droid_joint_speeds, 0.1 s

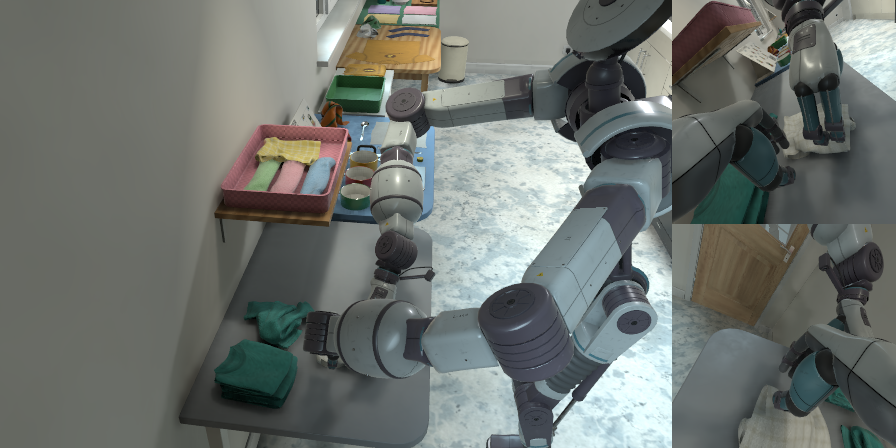R joints 92 13 -117 100 27 -28 58, 529 258 830, 8 15 -98, 34 92 17, 34, tips 21 31 153, 30 86 154, 6 85 154. L joints 88 62 -105 90 -48 38 103, 631 305 842, 1 -11 -99, -26 96 -11, 34, tips 21 -31 154, 30 -85 155, 6 -85 154. Torso joints 537. Base. Camera 456 1285 1892, 13 -82 -56, -99 -15 -1

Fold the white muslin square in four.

[0.51, -0.52, -0.60, -0.36, 1.22, 0.62, -0.77, 0.71, 0.000, 0.000, 0.000, 0.000, 0.000, 0.000, 0.000, 0.000, 0.000, 0.00, -0.26, -0.03, -0.14, -0.11, 0.14, -0.12, 0.71, 0.000, 0.000, 0.000, 0.000, 0.000, 0.000, 0.000, 0.000, 0.000, 0.001, 0.000, 0.000, 0.00]
